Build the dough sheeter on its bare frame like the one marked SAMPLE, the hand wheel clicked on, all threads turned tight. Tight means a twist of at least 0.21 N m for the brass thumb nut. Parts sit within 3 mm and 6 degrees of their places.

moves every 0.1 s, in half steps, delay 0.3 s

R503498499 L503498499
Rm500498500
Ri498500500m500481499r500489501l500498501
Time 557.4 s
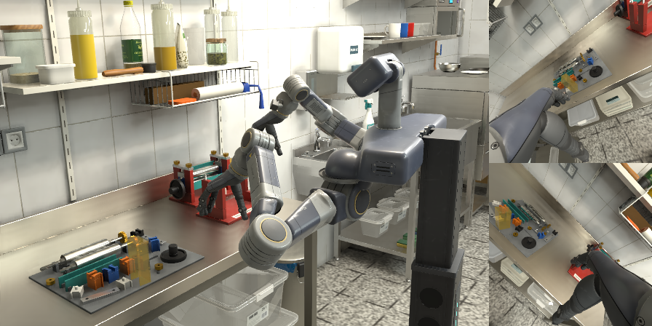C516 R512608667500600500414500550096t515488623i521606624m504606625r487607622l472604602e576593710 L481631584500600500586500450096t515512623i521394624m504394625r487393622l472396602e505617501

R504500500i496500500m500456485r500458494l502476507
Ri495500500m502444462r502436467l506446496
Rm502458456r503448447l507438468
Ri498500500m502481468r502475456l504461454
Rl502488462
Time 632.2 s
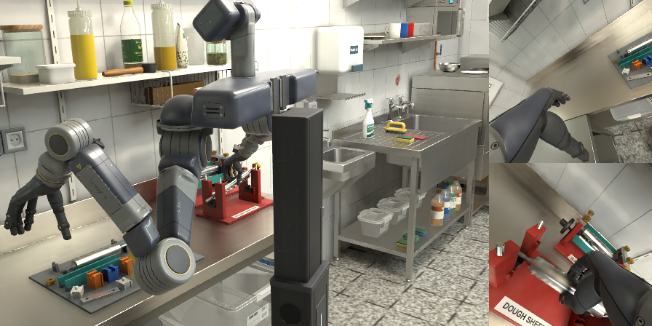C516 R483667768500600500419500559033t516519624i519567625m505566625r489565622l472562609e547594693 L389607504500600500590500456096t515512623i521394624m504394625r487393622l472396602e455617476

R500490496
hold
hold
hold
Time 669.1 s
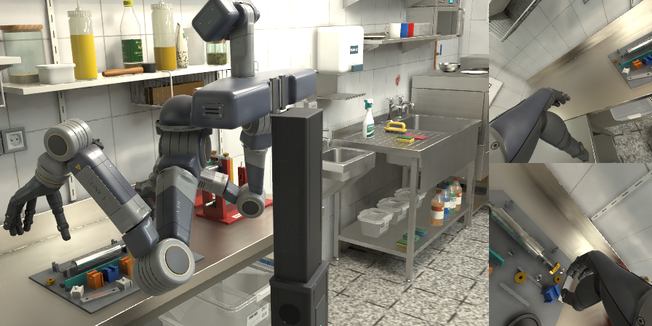C516 R409665667507599511418500558030t515526624i521571625m504572625r488574622l472576609e501646651 L389608503500600500590500456096t515512623i521394624m504394625r487393622l472396602e455617476

R455510411502498497500e426474496
R456512409e427474486
R461514408499498497500
R465518408
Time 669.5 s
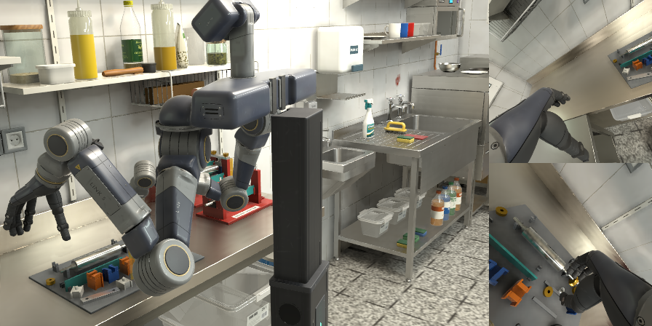C516 R397667647510599512417501556038t515520624i521573625m504573625r488574622l472576609e486641656 L389608503500600500590500456096t515512623i521394624m504394625r487393622l472396602e455617476

R477524413500498500500
R491528423500498500500
R504530449
R510528476
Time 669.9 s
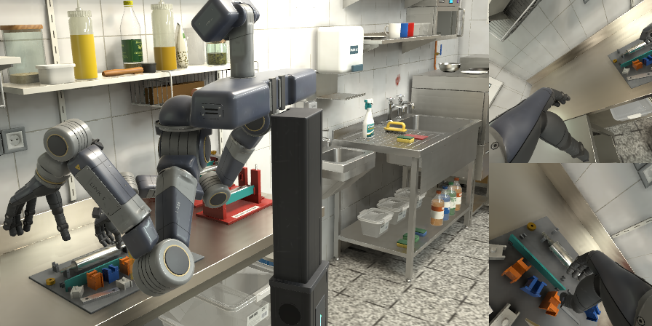C516 R388671627512598513417503556038t515520624i521573625m504573625r488574622l472576609e470635650 L389608503500600500590500456096t515512623i521394624m504394625r487393622l472396602e455617476

R509518492
hold
hold
R502498501
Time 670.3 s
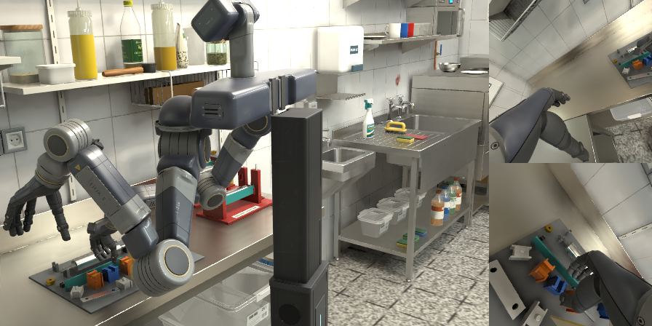C516 R388677617512598513417503555038t515520624i521573625m504573625r488574622l472576609e467634644 L389608503500600500590500456096t515512623i521394624m504394625r487393622l472396602e455617476

hold
hold
hold
R503496502
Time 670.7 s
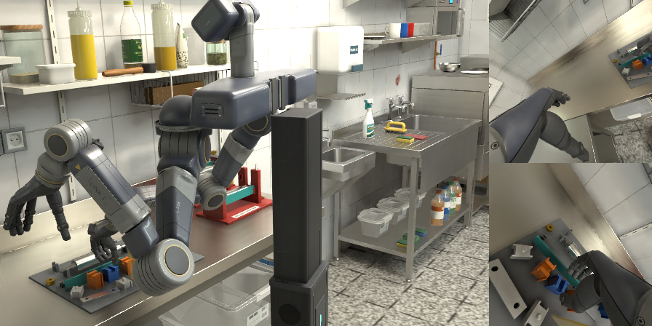C516 R388678617512598513417503555038t515520624i521573625m504573625r488574622l472576609e467635644 L389608503500600500590500456096t515512623i521394624m504394625r487393622l472396602e455617476

hold
hold
R503502502
R504512505500502500500
R506524506
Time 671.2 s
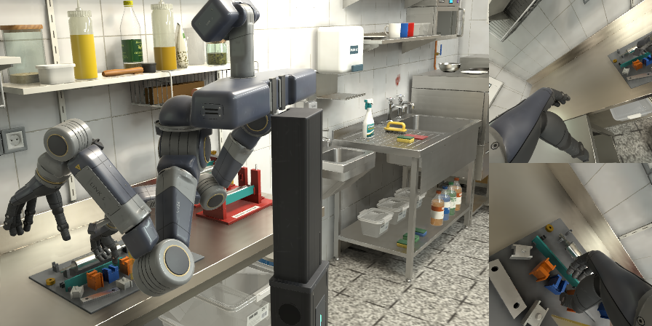C516 R388677617512598513417503555038t515520624i521573625m504573625r488574622l472576609e467635644 L389608503500600500590500456096t515512623i521394624m504394625r487393622l472396602e455617476

R504534505500502500500
R503540502
R502536501500500500500
R503526502
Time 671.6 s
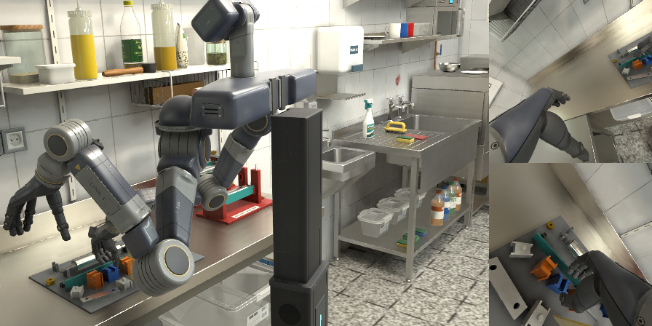C516 R388681618512598512417503556038t515520624i521573625m504573625r488574622l472576609e468635644 L389608503500600500590500456096t515512623i521394624m504394625r487393622l472396602e455617476

R503514502
hold
hold
Rm500502500
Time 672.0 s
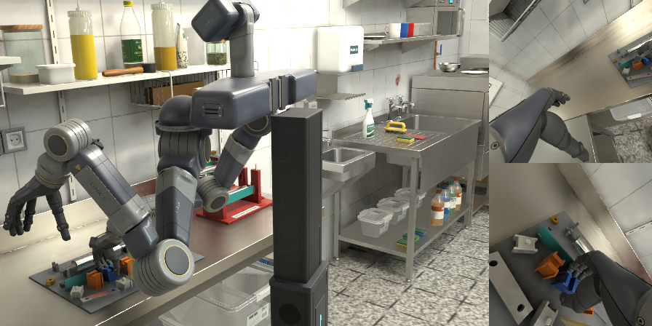C516 R389688618513598513417504556038t515520624i521573625m504572625r488574622l472576609e469636643 L389608503500600500590500456096t515512623i521394624m504394625r487393622l472396602e455617476

Rt501506500i500493500m500501500
Rt501510500i500491500m500491500
Ri500491500m500492501
Ri500492500m500493501
Rt501507500i500492500m500496501
